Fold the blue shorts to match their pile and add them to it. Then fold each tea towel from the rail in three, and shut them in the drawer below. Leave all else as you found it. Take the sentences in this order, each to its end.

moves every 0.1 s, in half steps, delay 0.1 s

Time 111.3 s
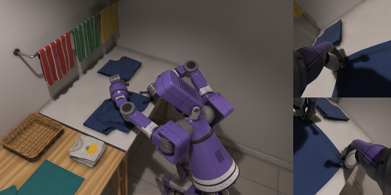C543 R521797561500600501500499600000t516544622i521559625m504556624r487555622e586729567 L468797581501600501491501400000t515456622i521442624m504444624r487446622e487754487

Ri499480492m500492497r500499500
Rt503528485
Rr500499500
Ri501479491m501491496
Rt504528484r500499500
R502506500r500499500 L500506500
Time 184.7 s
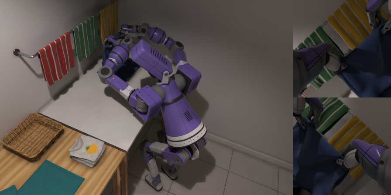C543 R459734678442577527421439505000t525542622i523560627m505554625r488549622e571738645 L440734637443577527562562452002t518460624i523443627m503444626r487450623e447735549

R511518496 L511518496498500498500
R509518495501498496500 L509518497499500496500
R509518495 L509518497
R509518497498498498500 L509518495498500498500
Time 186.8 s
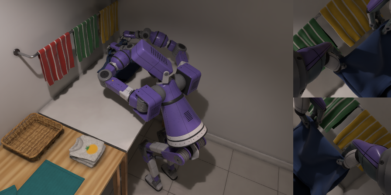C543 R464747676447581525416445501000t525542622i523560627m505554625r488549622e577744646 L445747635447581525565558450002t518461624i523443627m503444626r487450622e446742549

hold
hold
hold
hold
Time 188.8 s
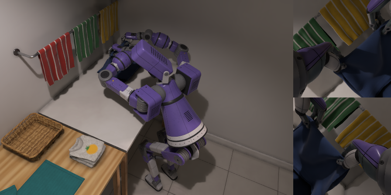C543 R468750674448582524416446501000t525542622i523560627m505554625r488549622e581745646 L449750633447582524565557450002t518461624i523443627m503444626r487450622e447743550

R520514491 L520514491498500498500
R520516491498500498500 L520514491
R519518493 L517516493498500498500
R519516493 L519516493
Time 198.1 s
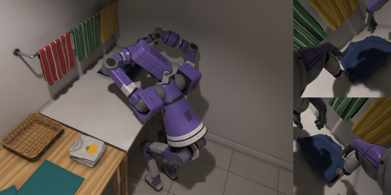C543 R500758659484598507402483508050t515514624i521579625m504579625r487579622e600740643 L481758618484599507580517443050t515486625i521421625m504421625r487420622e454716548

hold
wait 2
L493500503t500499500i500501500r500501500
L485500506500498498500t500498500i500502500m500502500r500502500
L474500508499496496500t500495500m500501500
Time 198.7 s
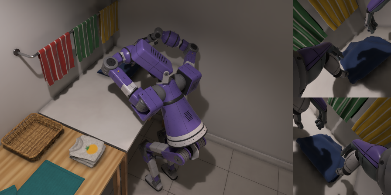C543 R500758660484598508402483508050t515514624i521579625m504579625r487579622e600740643 L479758619485599507581517443049t515485625i521421625m504421625r487421622e453716548

L468500511499494496500t500498500i500502500m500502500r500502500
L461502514499492496500t500496499i500503500r500502500
L457504516499492496500t501489498i499507499m500504499r500504500
L455504515497490493500t500499500i499500500m500501500
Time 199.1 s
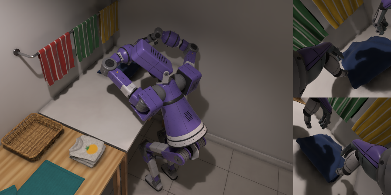C543 R500758660484598508402483508050t515514624i521579625m504579625r487579622e600740643 L472758622488599505584513448039t515479624i521426625m504424625r488424622e451718547

L453504515497490493500t500493500i500504500m500503500r500504500
L455506515499492494500t500502501i500500501m500501501
L457508516499492494500t500498500i500501500m500501500r500503500
L459508516499490494500t501489497i500507499m500505499e500504502
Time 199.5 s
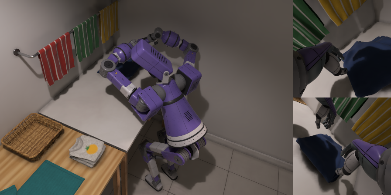C543 R500758660484598508402483508050t515514624i521579625m504579625r487579622e600740643 L462760625493600503588508453034t515476624i521427625m504426625r488428622e450721546

L459508514499490496500t500499500i500505500m500505500r500503500
L462508512499492496500m500504500
L462510512499492494500t500500501m500501500r500504500
L464512513499490494500t501486497i500507498m500503499
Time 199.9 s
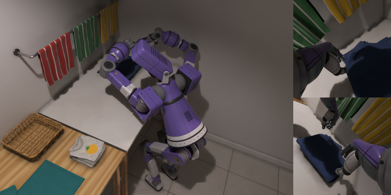C543 R500758660484598508402483508050t515514624i521579625m504579625r487579622e600740643 L454762628497600501591503459027t515473624i521432625m504431625r488431622e450723547

L466512513499490496500t500498500i500503500m500504500r500504500
L468512511499492496500t499502501
L470512511499492494500t499503501m500499500r500503500
L470514510499490494500t501488497i500506498m500502499
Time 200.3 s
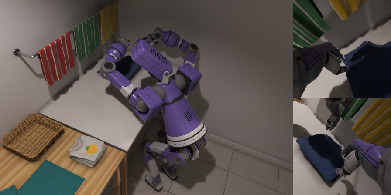C543 R500758660484598508402483508050t515514624i521579625m504579625r487579622e600740643 L448764630501600500593499464020t515469624i521435625m504434625r488435622e450724548

L472514510499490494500t500498500i500504500m500504500r500503500
L474516510499492496500m500503501
L474518508499492496500t499504502i500501501m500503501r500503500
L475522506499492496500t500500501i500501500m499500500
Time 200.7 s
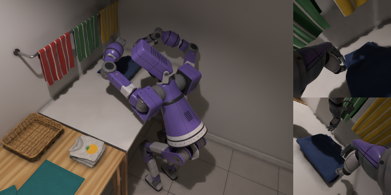C543 R500758660484598508402483508050t515514624i521579625m504579625r487579622e600740643 L442767632505600499596494471013t515466624i521439625m504437625r488438622e451727551

L477526506499492496500t501491498i500505499m500503499r500502500
L479534507499494496500t500499500i501500500m500501500
L479538507499494496500t500495498i500503499m500503499r500502500
L481538507499492496500t499503501i500500501m500501500e503512507
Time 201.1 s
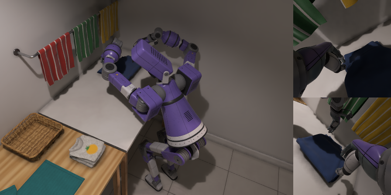C543 R500758660484598508402483508050t515514624i521579625m504579625r487579622e600740643 L437774634510600498597490477007t515462623i521442625m504439625r488441622e452732553

L483540505499492496500t500501500i499500500
L487536504501494496500t501493498i500504499m500502500
L490532502501496496500t500500501i500501500m500503501r500501500
L491522503500496498500t500499500i500502500m501500500
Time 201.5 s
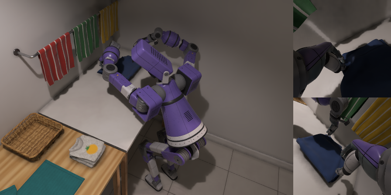C543 R500758660484598508402483508050t515514624i521579625m504579625r487579622e600740643 L434782635513599498597487481001t516459623i521444624m504441625r488442622e452735555

L495516503500496498500t499504502i500499501m500501500
L498510502m500501500
hold
Lm500501500
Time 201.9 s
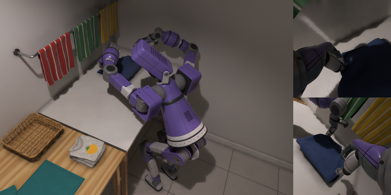C543 R500758660484598508402483508050t515514624i521579625m504579625r487579622e600740643 L433784635514599498598486483005t515463625i521443625m504442625r488443622e452737556

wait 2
L500502500
L500506500
L500510500
L500510500
L500510500
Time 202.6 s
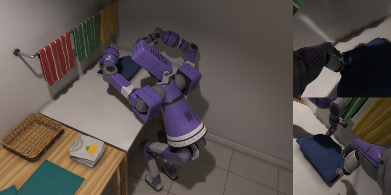C543 R500758660484598508402483508050t515514624i521579625m504579625r487579622e600740643 L433785635514599498598486483005t515463625i521443625m504443625r488443622e452737556

L500508500
L500508500
L500506500
L500506500
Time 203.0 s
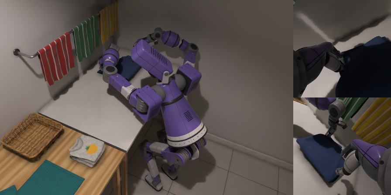C543 R500758660484598508402483508050t515514624i521579625m504579625r487579622e600740643 L433787635514599498598486483005t515463625i521443625m504443625r488443622e452738556

L500504500
L500506500
L500506500
L500500500
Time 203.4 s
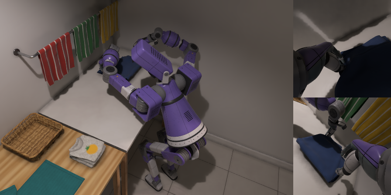C543 R500758659484598508402483508050t515514624i521579625m504579625r487579622e600740643 L433788635514599498598486483004t515463625i521444625m504443625r488443622e452739556

Li500499500
hold
Lt500500499
hold
Li501499500
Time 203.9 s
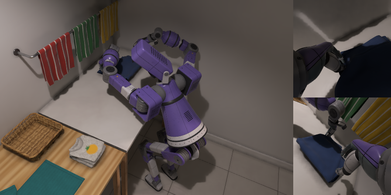C543 R500758660484598508402483508050t515514624i521579625m504579625r487579622e600740643 L433788635514599498598486483005t515463624i521444625m504443625r488443622e452739556

hold
L498500500500502500500t501501500
L496502501t501497499i499502500r500505500
L493502503500504500500t501492498i499504499m500502499
L493502505t501488497i499506498m500503499
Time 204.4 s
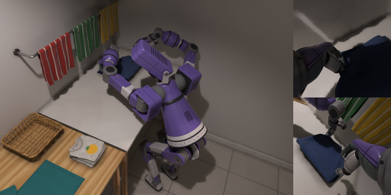C543 R500758659484598508402483508050t515514624i521579625m504579625r487579622e600740643 L433788635514599498597486481001t516461623i521445625m504444625r488446622e452739556

L493502503500504500500t501491497
L495502503t500496499r500501500
L493502503500502500500t500499500i500502500r500502500
L493502505500504500500t500501501i500501500m500499501
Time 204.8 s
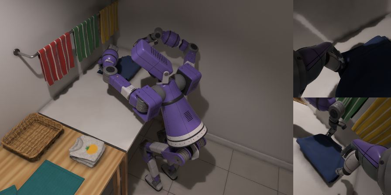C543 R500758659484598508402483508050t515514624i521579625m504579625r487579622e600740643 L432788636514599497597486479000t515457622i521446624m504446624r488448622e452739556

L493502505t500501501
L495502505500504500500t500501500
L495504503t500501500r500501500
L493504503500502500500i500499500
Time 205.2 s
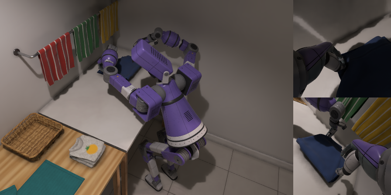C543 R500758659484598508402483508050t515514624i521579625m504579625r487579622e600740643 L430789637514599497596486477000t515459623i521447624m504446625r488449622e453740556

L493504503500504500500t500501501i500499501
L493502505
L493502505500502500500
L493504505500504500500r500501500
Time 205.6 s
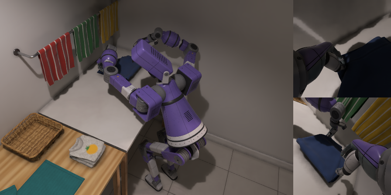C543 R500758659484598508402483508050t515514624i521579625m504579625r487579622e600740643 L429789637514599496596486475000t514462625i521447625m504446625r488450622e453740557

L493504503m500501500
L493504503500502500500
L495502503500502500500
hold
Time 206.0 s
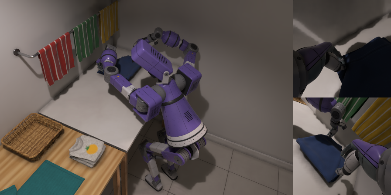C543 R500758659484598508402483508050t515514624i521579625m504579625r487579622e600740643 L428789638514599496595485472000t514462625i520448625m504447625r488451622e454740558

hold
L500494500500502502500
L500488500502502502500m500500501
L500478498501504504500m500499500r500498500
L503468496501506504500t501500499i500498500m500498500r500494500
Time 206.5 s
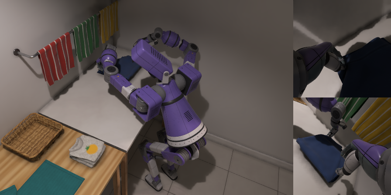C543 R500758660484598508402483508050t515514624i521579625m504579625r487579622e600741643 L428787638513599496595487471000t514461625i521446625m504446625r488451622e453739557

L505464495503510505500t501504500i500495500m500495500r500492500
L505468491503512507500t500503500i500497500m500497500r500493500
L506472489505516509500t500504500i500496500m500496500r500494500
L506478487507520509500i500497500r500496500
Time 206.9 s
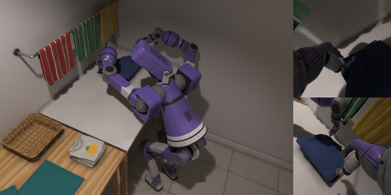C543 R500758660484598508402483508050t515514624i521579625m504579625r487579622e600740643 L428781637509600497593491465006t515464624i521443625m504443625r488444622e451737554

L507482483509522507500t500503500i500496500m500497500r500496500
L507482479509524507500t500503500m500497500r500497500
L506482477507524509500t500503500i500497500m500497500r500497500
L506484475507522509500t500503500i500497500m500497500r500497500e473492451
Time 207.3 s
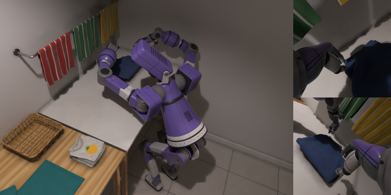C543 R500758660484598507402483508050t515514624i521579625m504579625r487579622e600741643 L430777634502600502587499450013t515467624i521439625m504439625r488439622e444735545

L506486473509522509500e474488449
L506488473507522509500t500503500i500497500m500497500r500497500e475496450
L506488473507524507500e477502450
L506490473509524507500t500503500i500498500m500497500r500498500
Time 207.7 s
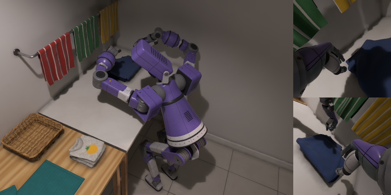C543 R500758659484598507402483508050t515514624i521579625m504579625r487579622e600741643 L431774628495600508577509437019t515470624i521436625m504436625r488435622e439733534

L504490472509522509500
L505494470507522509500t500503500i500498500m500498500r500498500
L506496473507524509500
L506496475507524509500t500503500i500497500m500498500r500497500
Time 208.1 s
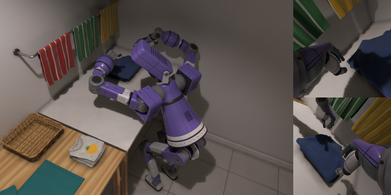C543 R500758660484598507402483508050t515514624i521579625m504579625r487579622e600741643 L432771622490598516562519424026t515474624i521433625m504433625r488433622e434735520

L506496477509522507500
L505498479509522507500i500498500m500498500r500498500
L503500480509524505500
L503502482510524504500t500501500i500499500m500498500r500499500
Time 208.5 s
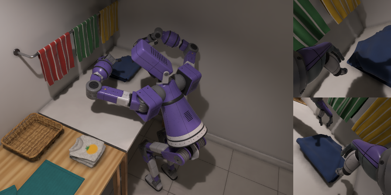C543 R500758660484598507402483508050t515514624i521579625m504579625r487579622e600741643 L433771618487596523549526417030t515476624i521431625m504431625r488430622e432737513

L503502482512522502500e495512453
L505502483512522502500t501502500i500498500r500498500e497508453
L505502483512524502500i500499500
L503504482512524502500t500502500i500498500m500499500
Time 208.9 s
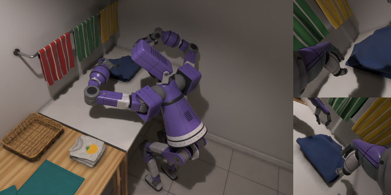C543 R500758660484598507402483508050t515514624i521579625m504579625r487579622e600741643 L434771615489594533534534412032t515477624i521429625m504429625r488429622e431740503

L502506484510522502500i500499500
L502506484510524502500i500499500m500498500r500499500
L504508485510524502500t500501500
L502510486512524502500t500502500i500499500r500498500
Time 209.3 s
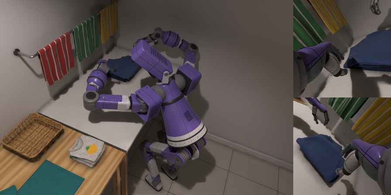C543 R500758660484598507402483508050t515514624i521579625m504579625r487579622e600741643 L435772611494591541518542411036t515478624i521428625m504428625r488427622e431743495

L504510486512524502500
L502508488512522502500i500499500m500499500
L504508490510518502500i500499500
L501508492508516501500
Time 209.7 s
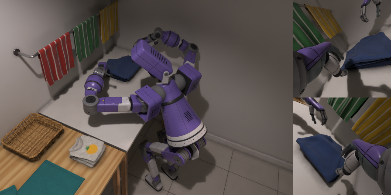C543 R500758660484598508402483508050t515514624i521579625m504579625r487579622e600741643 L436773609501587550501550413038t515480624i521427625m504427625r488426622e432745490

L501508494506512501500
L501504496504508501500
hold
L500500500500502500500
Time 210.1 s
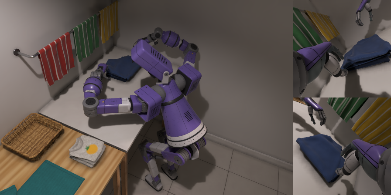C543 R500758660484598508402483508050t515514624i521579625m504579625r487579622e600741643 L436775608505584553493554416039t515480624i521426625m504426625r488425622e432747488

hold
hold
L499500504
L499500508
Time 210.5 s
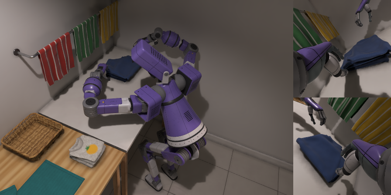C543 R500758660484598508402483508050t515514624i521579625m504579625r487579622e600741643 L436775608505584553493554416039t515480624i521426625m504426625r488425622e432747488

L498502514502502500500
L497504518e497498518
L494504523502504500500
L494504525
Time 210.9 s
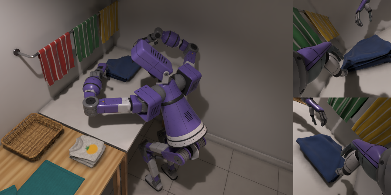C543 R500758659484598508402483508050t515514624i521579625m504579625r487579622e600740643 L436775611506584554492554417039t515480624i521426625m504426625r488425622e431747492

L496508526502504500500
L496508526
L496510526502504500500
L494510523
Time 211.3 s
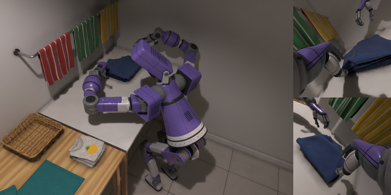C543 R500758660484598508402483508050t515514624i521579625m504579625r487579622e600740643 L435776616507583555489555417039t515480624i521426625m504426625r488425622e431749496

L497512522502502498500
L499512522502504500500
L499512520502504500500
L499512520
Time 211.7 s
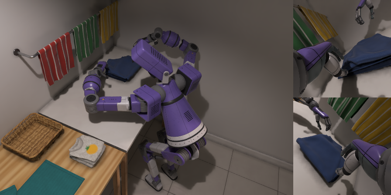C543 R500758659484598508402483508050t515514624i521579625m504579625r487579622e600740643 L434779621509583556487556418039t515480624i521426625m504426625r488425622e431753501

L499514518502502500500
L501514518502504500500
L501516516
L501516516
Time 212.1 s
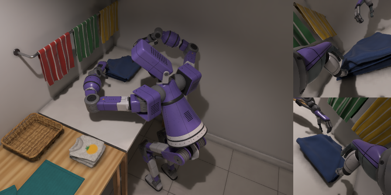C543 R500758660484598508402483508050t515514624i521579625m504579625r487579622e600740643 L434782625510582556485557419039t515480624i521426625m504426625r488425622e431757506

L501520516
L502522514
L502520512
L503516509
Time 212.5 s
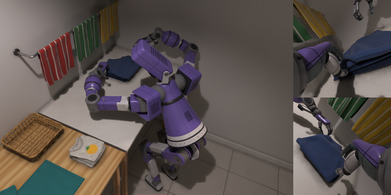C543 R500758660484598508402483508050t515514624i521579625m504579625r487579622e600740643 L435786628510582556485557419039t515480624i521426625m504426625r488425622e432759509

L501512506
L501508504
hold
L500502500
